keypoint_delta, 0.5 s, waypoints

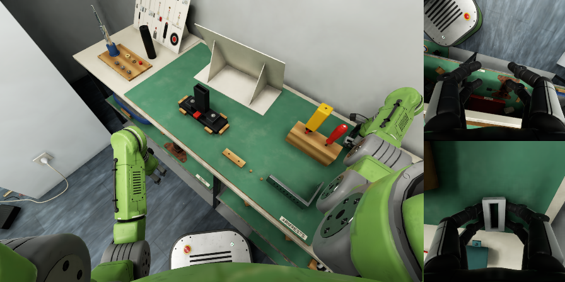R 595 722 410, -1 100 0, 54 1 84, 36, tips 18 -26 147, 18 27 147, -18 27 146, -18 -28 147. L -235 737 279, 0 100 0, -89 0 46, 46, tips 18 31 147, 18 -31 147, -18 -31 147, -18 31 146. Base. Camera 749, 0 86 50, 100 0 0

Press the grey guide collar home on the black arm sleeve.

R500500500511501517489500483t500535483i500453474m500454475r500548474 L500500500496500502504500498t500500500i500499500m500499500r500501500 B500500500
